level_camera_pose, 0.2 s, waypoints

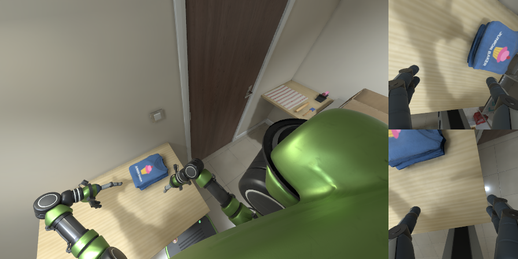R -94 776 213, -13 99 4, 92 11 38, 126, tips 0 -72 145, 12 71 146, -12 71 147. L -467 776 171, 25 95 16, 69 -29 66, 126, tips 0 73 145, 12 -71 146, -12 -71 146. Base. Camera 1817, 0 78 63, 100 0 0
R476694303487599504592511538126t500500500i500500500m500500500 L383694293525595516569471566126t500500500i500500500m500500500 B500500500

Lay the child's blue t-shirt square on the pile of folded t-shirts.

R481694303487599503592511537126t500497500i500503500m500503500 L383694290525595516568471567126t500503500i500497500m500498500
